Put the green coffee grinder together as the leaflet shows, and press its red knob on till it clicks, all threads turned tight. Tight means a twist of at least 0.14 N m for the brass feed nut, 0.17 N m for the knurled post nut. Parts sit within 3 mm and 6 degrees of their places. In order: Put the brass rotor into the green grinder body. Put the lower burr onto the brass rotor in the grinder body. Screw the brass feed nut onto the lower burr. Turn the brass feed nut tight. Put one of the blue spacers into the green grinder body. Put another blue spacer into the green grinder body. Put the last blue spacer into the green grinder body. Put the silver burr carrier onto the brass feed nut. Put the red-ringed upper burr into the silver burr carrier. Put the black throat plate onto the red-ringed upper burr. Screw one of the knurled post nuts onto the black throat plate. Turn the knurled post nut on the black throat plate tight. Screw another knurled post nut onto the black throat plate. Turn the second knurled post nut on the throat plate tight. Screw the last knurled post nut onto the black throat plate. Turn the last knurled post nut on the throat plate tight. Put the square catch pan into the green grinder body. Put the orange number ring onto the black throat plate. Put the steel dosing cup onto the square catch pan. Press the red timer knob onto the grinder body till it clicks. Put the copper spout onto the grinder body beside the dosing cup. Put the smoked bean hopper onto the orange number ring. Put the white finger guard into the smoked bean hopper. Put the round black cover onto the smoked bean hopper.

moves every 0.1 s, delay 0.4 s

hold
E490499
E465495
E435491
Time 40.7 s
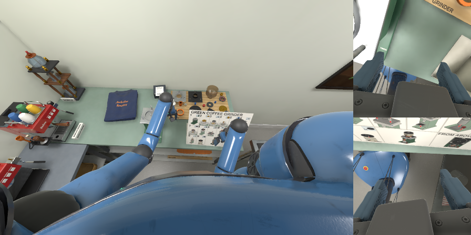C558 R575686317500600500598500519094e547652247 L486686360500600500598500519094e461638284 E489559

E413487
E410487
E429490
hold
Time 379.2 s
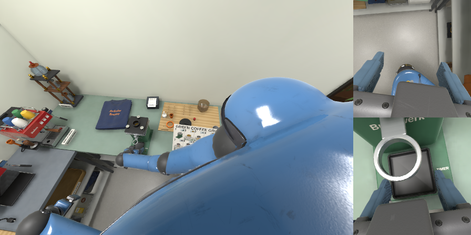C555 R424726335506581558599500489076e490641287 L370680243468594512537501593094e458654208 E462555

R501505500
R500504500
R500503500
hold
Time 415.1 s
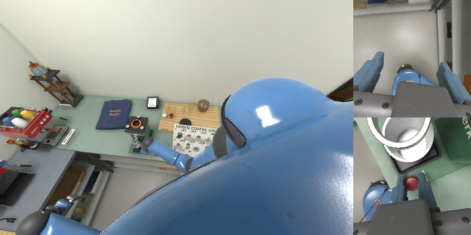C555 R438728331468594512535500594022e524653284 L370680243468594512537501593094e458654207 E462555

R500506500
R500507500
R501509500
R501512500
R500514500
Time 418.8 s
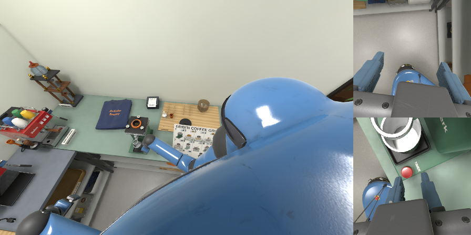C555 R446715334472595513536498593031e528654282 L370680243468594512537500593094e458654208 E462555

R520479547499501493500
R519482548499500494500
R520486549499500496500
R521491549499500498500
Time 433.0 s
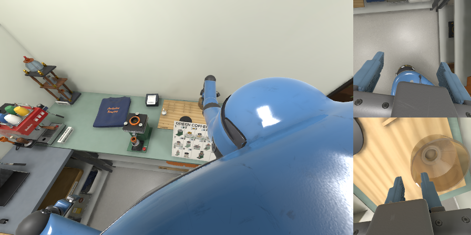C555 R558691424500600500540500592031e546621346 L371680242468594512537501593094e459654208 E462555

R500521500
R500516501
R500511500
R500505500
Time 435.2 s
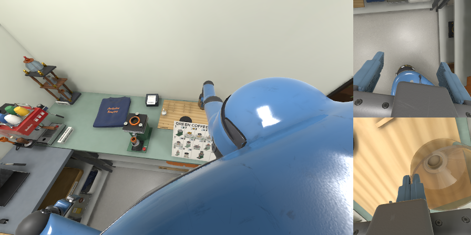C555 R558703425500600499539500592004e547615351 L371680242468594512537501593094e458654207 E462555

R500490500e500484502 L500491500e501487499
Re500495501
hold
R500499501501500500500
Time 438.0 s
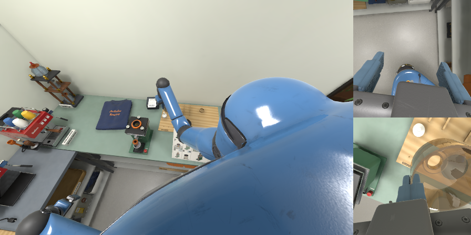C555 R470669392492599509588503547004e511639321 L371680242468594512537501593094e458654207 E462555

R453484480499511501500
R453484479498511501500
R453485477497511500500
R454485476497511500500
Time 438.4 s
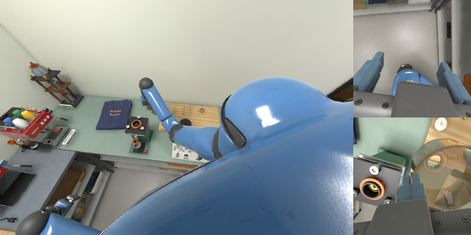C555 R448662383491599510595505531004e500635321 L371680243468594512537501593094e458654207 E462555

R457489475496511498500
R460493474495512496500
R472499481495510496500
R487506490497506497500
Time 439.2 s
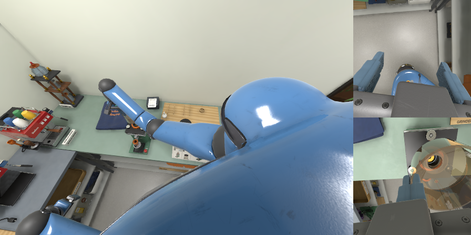C555 R415655365499600502600501499004e478619319 L371680243468594512537501593094e459654208 E462555

hold
R500499499
R500500499500501499500
R500502499500501497500
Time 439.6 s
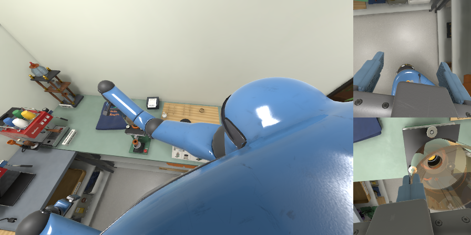C555 R414657365500600500600500498004e477619319 L370680242468594512537501593094e458654207 E462555

R499502500500500496500
R499503500500499496500
R499503500500500496500
R499503499500500496500
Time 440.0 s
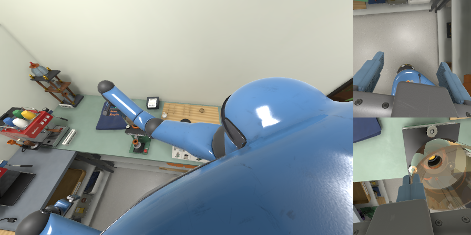C555 R414657364502600500600498497004e476618320 L371680243468594512537501593094e458654207 E462555

R499502499500500497500
R499502500500500497500
R499503500
R499504500
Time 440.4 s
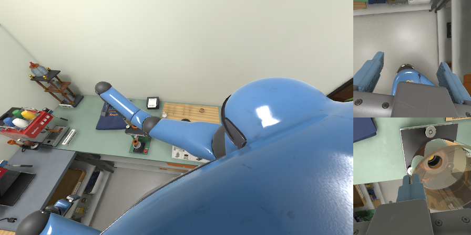C555 R413659364508600500600492498004e474615320 L371680242468594512537501593094e458654207 E462555

R499503500
R498502499
hold
R499500500500500501500
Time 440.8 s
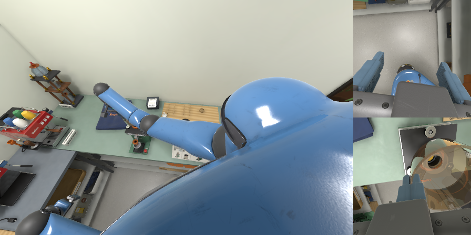C555 R413661364510599500599490498004e472613320 L371680243468594512537501593094e458654207 E462555

R501500500500500502500
R503500500500500504500
R504500499500500504500
hold
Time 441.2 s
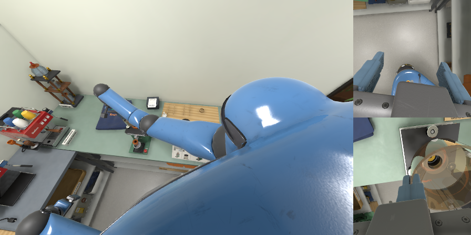C555 R412662364510599500599490498004e472613320 L371680243468594512537501593094e458654207 E462555

R501499500
R500499500500500500500
hold
hold
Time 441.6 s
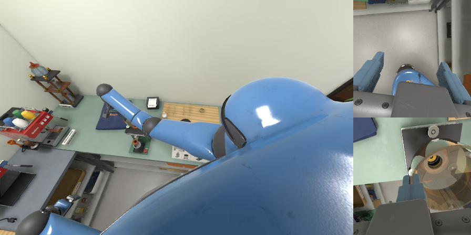C555 R413662364505600500600495498004e475617319 L370680242468594512537501593094e458654207 E462555

R502502500500500502500
R504504500500500504500
R504505500500500504500
R502505499500500502519
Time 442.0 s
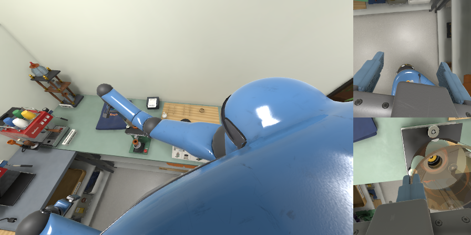C555 R413662364505600500600495498004e475617319 L371680243468594512537501593094e459654207 E462555

hold
hold
hold
R500500500
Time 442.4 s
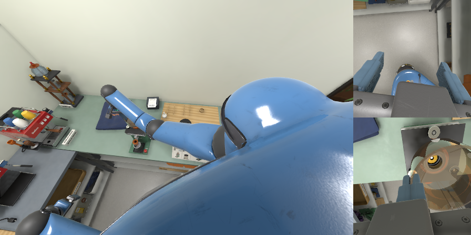C555 R414664364500600500600500498004e478621319 L370680242468594512537501593094e458654207 E462555

hold
R501498500
R500491500
R500482500
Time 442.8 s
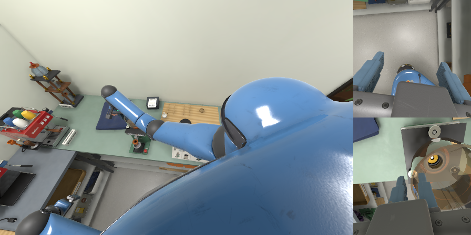C555 R414664364500600500600500498023e478620319 L371680243468594512537501593094e459654208 E462555

R500476501501498502500
R502475503501496504500
R511480512502491506500
R522487522503487508500
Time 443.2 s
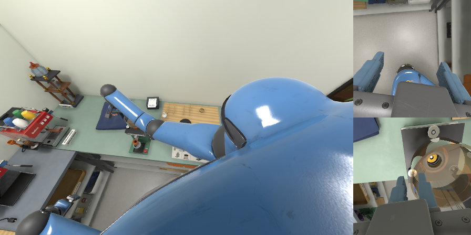C555 R414660364500600500600500498023e477620319 L371680242468594512537501593094e458654207 E462555

R532496529502486507500
R538502533502486505507
R541506532502486503500
R541509530502486502500
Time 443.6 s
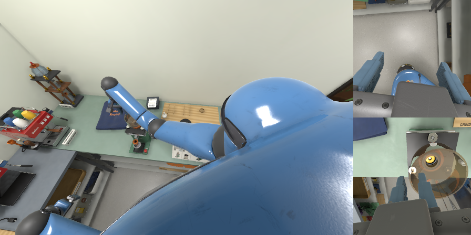C555 R419652370491600503599509511023e482623321 L371680243468594512537500593094e459654208 E462555

R539515529503486502500
R538522528504486502500
R534527527506486503500
R531531527508486504500
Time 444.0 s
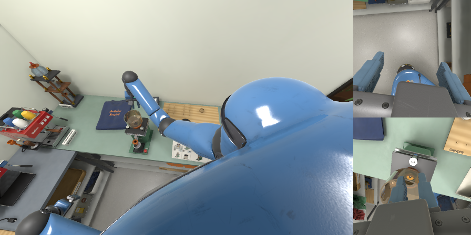C555 R436654384484599502593514533029e493627326 L370680242468594512537501593094e458654207 E462555

R528535527509487504500
R526537526509487505500
R524539525510488505500
R522540524511489504500
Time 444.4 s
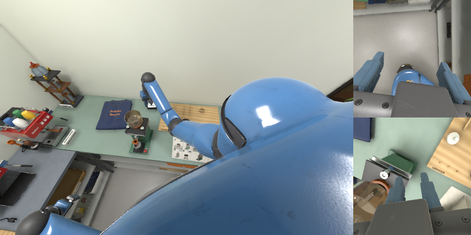C555 R452666396478597507583515554030e505633328 L371680243468594512537500593094e458654208 E462555

R520541523512489504500
R519542521512489504500
R517543519511490504500
R513542516510491503500
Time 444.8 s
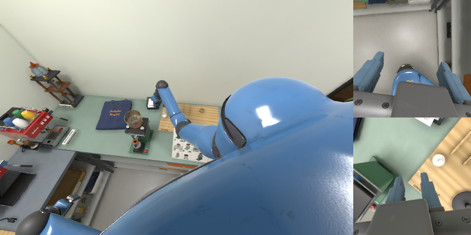C555 R463683408469594516570511570030e513637326 L371680242468594512537501593094e458654207 E462555

R507531510508494502500
R502518504505497501500
R500509501
R500504500501499500500
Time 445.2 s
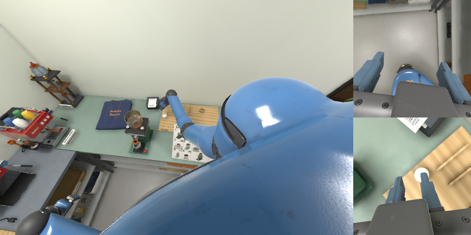C555 R470702416460588525558503582030e518637327 L370680243468594512537501593094e458654207 E462555

hold
hold
hold
hold
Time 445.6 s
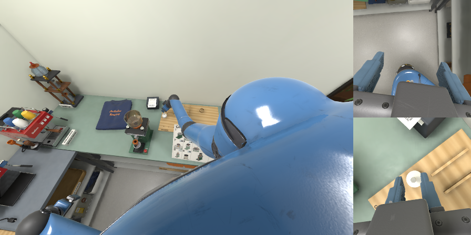C555 R471708417459587527555500584030e519637328 L371680243468594512537501593094e458654208 E462555

R499508500
R500516500500500501500
R500519499
R501520499
R500516500
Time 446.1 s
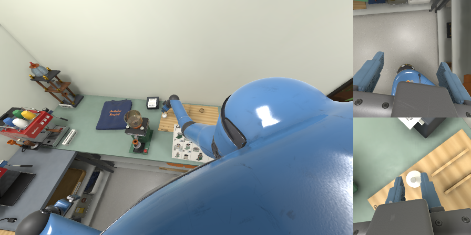C555 R471710418459587527555500584030e519637328 L371680243468594512537501593094e458654207 E462555

R500509500
R500504500
hold
hold
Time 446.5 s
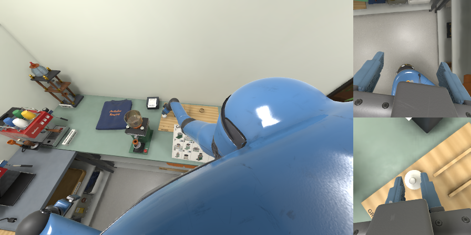C555 R471718417458586527555500584030e518634332 L371680242468594512537501593094e458654207 E462555

R501499499500500500477
hold
R500500500
hold
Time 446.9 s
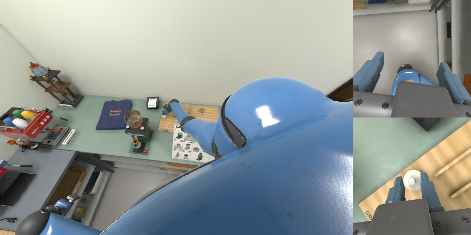C555 R471719417458586527555500584030e518633333 L371680243468594512537501593094e458654208 E462555

hold
hold
R500498500
R499488499500500499500
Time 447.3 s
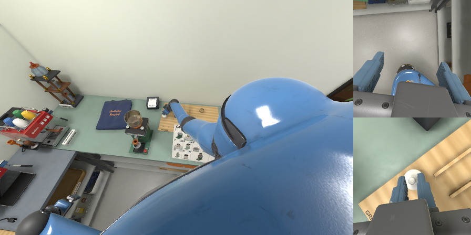C555 R471719417458586527555500584011e518633333 L371680243468594512537501593094e458654207 E462555

R498475497500500498500
R494461491500501498500
R490453485499501498500
R488451481499500498500
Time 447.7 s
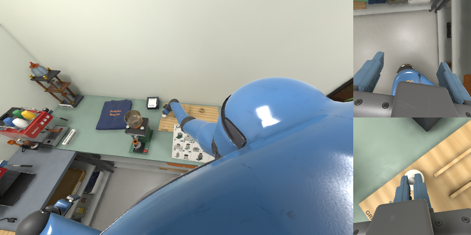C555 R471717417458587527555500584011e518634331 L371680242468594512537501593094e458654207 E462555

R486451480500500498500
R485452479500500498500
R484452479499500498500
R484453478499500498500
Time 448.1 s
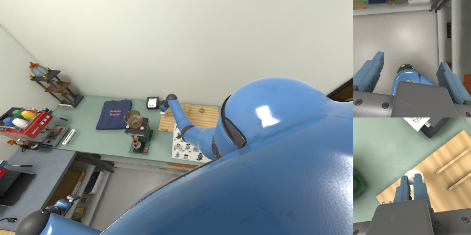C555 R467697412462588527555498583011e518641321 L370680243468594512537501593094e458654208 E462555

R483453477500500498500
R482454477500500498500
R481454476
R480455475499500499500
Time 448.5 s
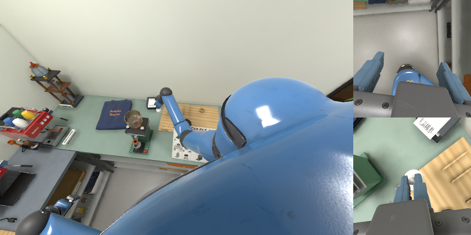C555 R461676402465589528556496583011e516643316 L371680242468594512537501593094e458654207 E462555

R479457475499501499500
R476458473
R474461471
R470467468500500502500
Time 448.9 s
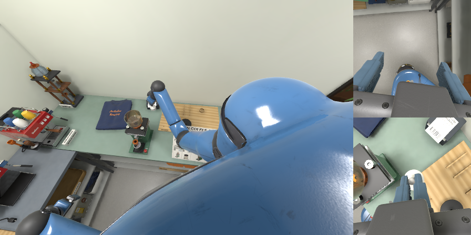C555 R453656391467590528556495582011e510641316 L371680243468594512537501593094e458654208 E462555

R467474466500501503500
R465487465500501505500
R466498468500501506500
R478506479500501505500
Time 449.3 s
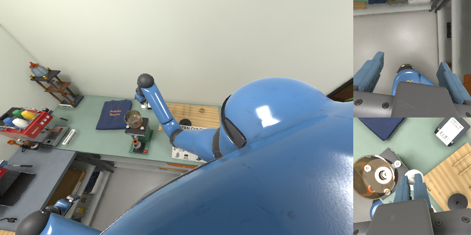C555 R441639378467590528557495582011e501638316 L371680242468594512537501593094e458654207 E462555

R491511491500500503500
R497509498
R499506500500500501500
R500503500
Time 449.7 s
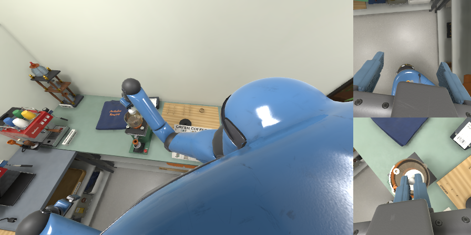C555 R428637365461587529559499581011e497639310 L371680243468594512537501593094e459654208 E462555

hold
hold
hold
R501506499500500501500
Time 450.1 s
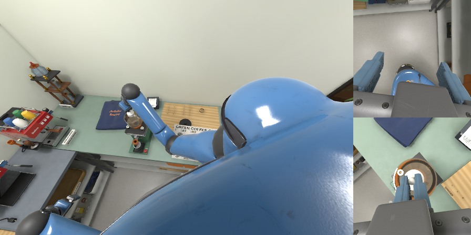C555 R427640364460587529559500581011e498640308 L370680242468594512537501593094e458654207 E462555

R502514499
R502524499501500501500
R501532500
R501535500
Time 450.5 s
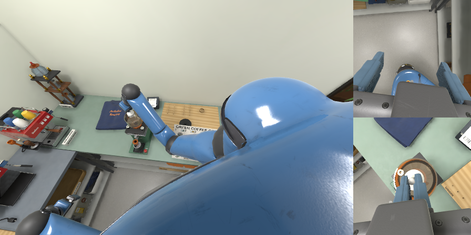C555 R427641364459587529559501581011e499641308 L371680243468594512537501593094e459654208 E462555

R501533499
R500525499
R500515500
R500507500
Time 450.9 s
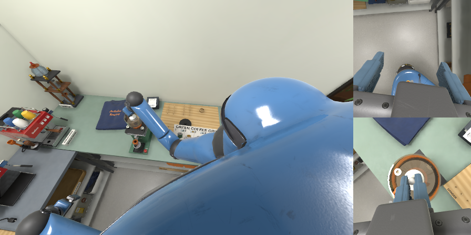C555 R428654364459586530559500581011e505645303 L371680243468594512537501593094e458654208 E462555

hold
hold
hold
R500499499501500499500
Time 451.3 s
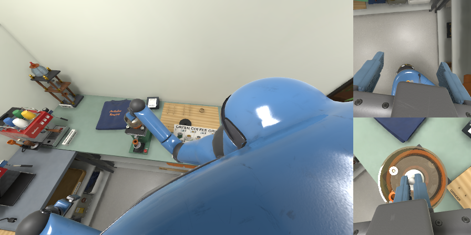C555 R428662364459586530559500581011e507646301 L371680243468594512537501593094e458654207 E462555

R499500499502500498500
R498500498504500497500
R498501498506500496500
R499501498506500496500
R499501497504500496500
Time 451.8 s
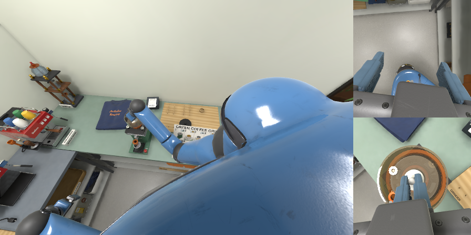C555 R428662364459586531559499581011e507646300 L371680243468594512537501593094e458654207 E462555

R499501498503500497500
R499503499
R500505500
R500504500
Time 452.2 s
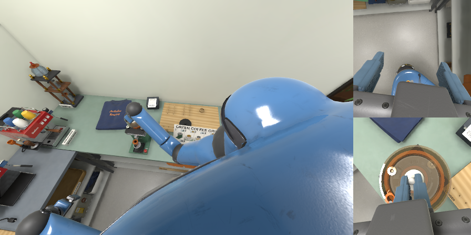C555 R427663363464586538559489580011e506647298 L371680243468594512537501593094e458654208 E462555

R500502499
R500501499498500501500
R501500501496500503500
R502500503495500504500
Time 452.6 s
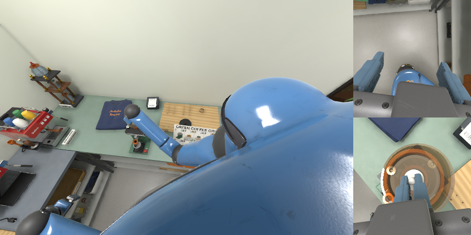C555 R427664363466586539558487580011e506647298 L371680243468594512537501593094e458654207 E462555

R502501504495500504500
R502502504495500504500
R502501502495500504500
R502501501
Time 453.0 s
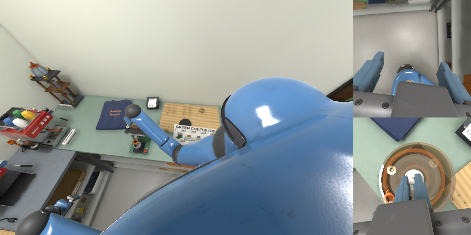C555 R427665363463586536559492581011e507647299 L371680243468594512537501593094e458654208 E462555

hold
hold
R500500500500500499519
hold
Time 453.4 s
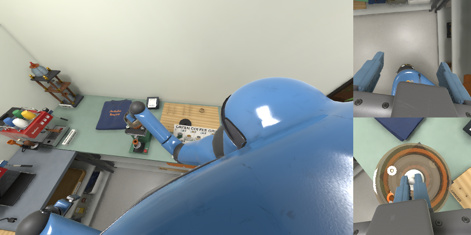C555 R428665364458586529559501581011e508647300 L371680243468594512537501593094e458654207 E462555

hold
hold
hold
R500500500
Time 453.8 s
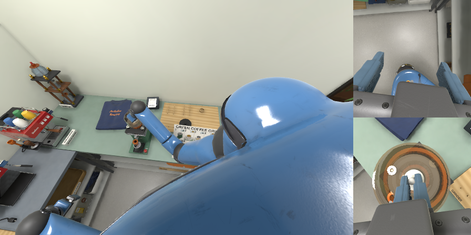C555 R428665364459586529559500581011e508647300 L371680243468594512537501593094e458654208 E462555

R500498500
R500491500500499500500
R502483500500496498500
R506478499500491494500
